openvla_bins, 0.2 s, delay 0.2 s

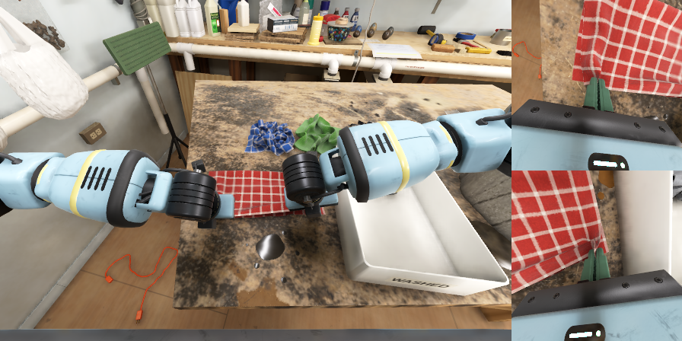R 161 99 526, 36 41 84, 93 -20 -31, 2. L -103 112 512, 0 33 94, 100 -1 0, 2. Base. Head 0 47. Camera 483, 0 -68 -73

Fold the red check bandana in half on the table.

129 128 130 128 129 129 0 130 130 129 128 128 128 0 128 128 128 128 128
